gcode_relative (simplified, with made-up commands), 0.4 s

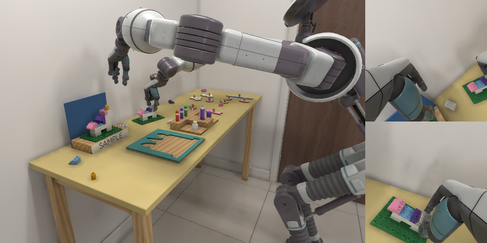R 894 118 73, -1 1 -100, 95 -30 -1, 14, tips 21 34 153, 23 81 155, 9 55 78. L 900 349 256, 0 1 -100, -98 18 0, 26, tips 21 -26 153, 22 -90 155, 9 -54 93. Base. Camera 92 1189 461, 46 -82 -34, -87 -49 -1

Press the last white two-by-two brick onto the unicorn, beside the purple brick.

T1 G91 G1 X1.2 Y0.3 Z-3.7 A0.0 B0.0 C0.0 S0.0
